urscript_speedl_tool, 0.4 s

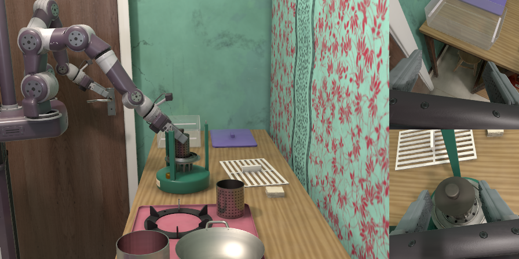R -58 413 1600, 73 67 14, 19 -1 -98, 72. L -451 332 2191, 77 58 28, 30 5 -95, 94. Base. Camera 602, -1 24 97, 100 2 0

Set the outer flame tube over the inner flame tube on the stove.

speedl(in_tool([0.077, 0.001, -0.110, 0.00, 0.00, 0.00]), a=5) # right
rq_move(60) # right
speedl(in_tool([0.000, 0.000, 0.000, 0.00, 0.00, 0.00]), a=5) # left
rq_move(0) # left
set_base([0.000, 0.000, 0.000])
